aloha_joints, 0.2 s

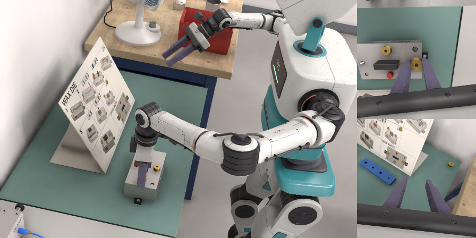R joints -12 69 12 131 -119 55 17, 486 -315 176, 72 26 -64, 34 -94 0, 48. L joints 94 40 -105 84 -86 78 -137, 527 239 78, 0 0 -100, 1 100 0, 27. Torso joints 383. Base. Camera 513 1241 1150, -5 -77 -63, -99 -3 13
[1.640, 0.699, -1.837, 1.470, -1.495, 1.354, -2.396, 0.21, -0.201, 1.212, 0.216, 2.280, -2.076, 0.957, 0.305, 0.37, 0.383, 0.000, 0.000, 0.000]

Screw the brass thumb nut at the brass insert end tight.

[1.624, 0.702, -1.817, 1.468, -1.507, 1.363, -2.824, 0.00, -0.200, 1.213, 0.214, 2.279, -2.077, 0.956, 0.306, 0.37, 0.383, 0.000, 0.000, 0.000]
